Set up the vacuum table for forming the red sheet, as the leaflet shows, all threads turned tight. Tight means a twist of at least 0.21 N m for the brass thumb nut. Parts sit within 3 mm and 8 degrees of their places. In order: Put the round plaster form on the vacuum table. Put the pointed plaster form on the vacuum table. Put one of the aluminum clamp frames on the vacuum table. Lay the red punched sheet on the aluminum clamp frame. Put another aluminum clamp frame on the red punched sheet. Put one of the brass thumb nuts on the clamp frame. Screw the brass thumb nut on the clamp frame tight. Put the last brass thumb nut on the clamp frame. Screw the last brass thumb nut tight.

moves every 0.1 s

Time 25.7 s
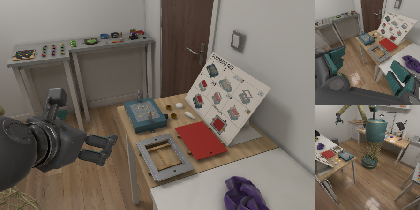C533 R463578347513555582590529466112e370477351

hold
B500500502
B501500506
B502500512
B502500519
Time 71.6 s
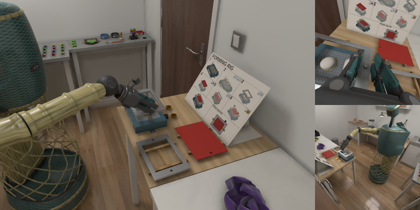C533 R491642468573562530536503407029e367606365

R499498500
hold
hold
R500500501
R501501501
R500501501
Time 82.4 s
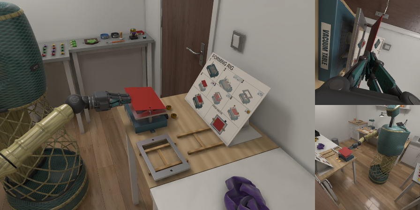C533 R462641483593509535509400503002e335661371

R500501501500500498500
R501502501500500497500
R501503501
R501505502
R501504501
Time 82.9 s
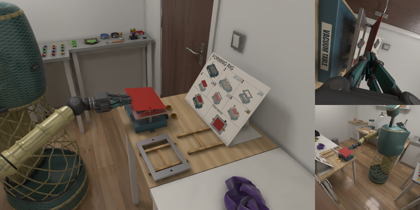C533 R463643483593507535506400503002e334663373

R500503501
R500502500
R499502500
R498501499
R498501500
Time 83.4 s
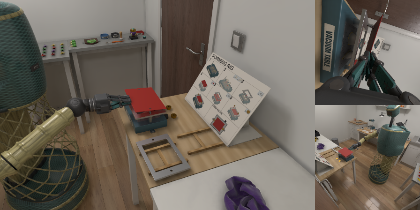C533 R462644483593506535506400503002e333664373

hold
R501502501
R501503501
R501505501
R501506501e498506504
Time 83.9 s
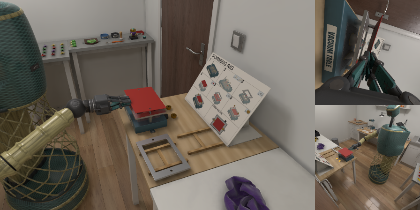C533 R462645483593506536506400502002e332664373

R501506501e498506504
R501504501e499504502
R501503500
hold
hold
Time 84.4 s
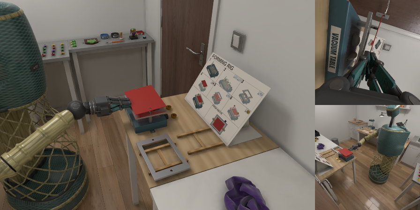C533 R462648483593506536506400502002e331666374

hold
R501498501
R501495501
R501493501
R501493501
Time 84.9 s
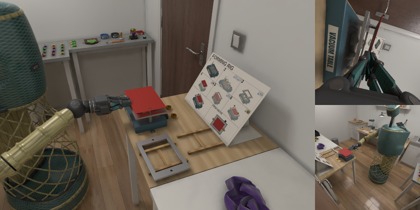C533 R462646483593507535506400502002e332665374

R501495500
R500496500
hold
R500499500
R501500500
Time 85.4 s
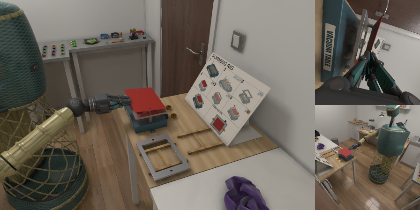C533 R462644483593507535506400503002e333664373

R502500500
R502500501
R502500502
hold
R499500502
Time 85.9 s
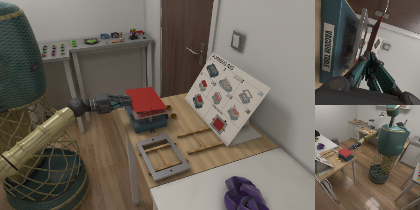C533 R463644483593506535506400503002e334664373

hold
R498500501
hold
R498500500
R499499499
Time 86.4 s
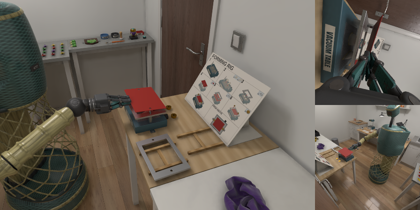C533 R462644483593507535506400503002e333664373

hold
R500500499
R501500499
R501501500
R501503502
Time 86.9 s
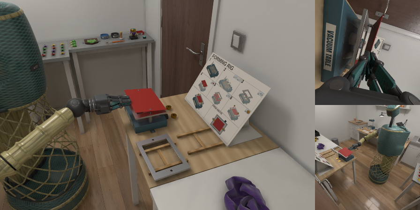C533 R462645483593507535506400503002e333664373

R501505502
R501506501
R501505501
R501504501
hold
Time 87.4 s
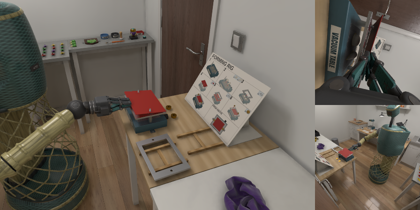C533 R462647483593507535506400503002e332665374

R501501501
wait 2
R501500501
hold
R502500501500500500509
R503498501498500504500e510490496
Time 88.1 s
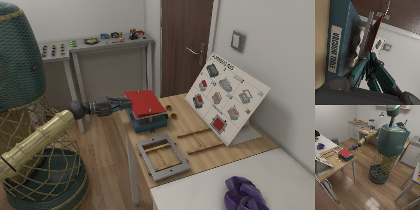C533 R463648483593508535507400503005e332665374

R503498501496500509508
R503497501495500512500
R502497501495500513500
R501498500495499513500
R500499500495499512503e518475494
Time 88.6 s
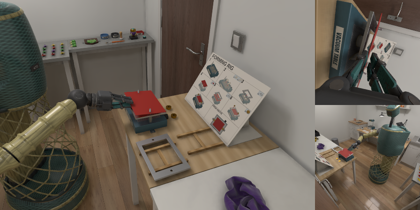C533 R464647483589531534528405512013e343650368

R499498500495500512500
R499498501496500513500
R498500500496500513500
R498501500495500512504
R496501499495500511500
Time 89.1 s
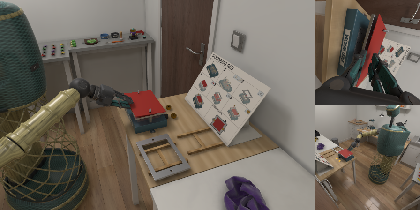C533 R463647483580553530549415520018e353639367

R495500499496500510500e511488499
R494498498497500508500e507491499
R493497498498500506500
R496498498499500503500
R499500500
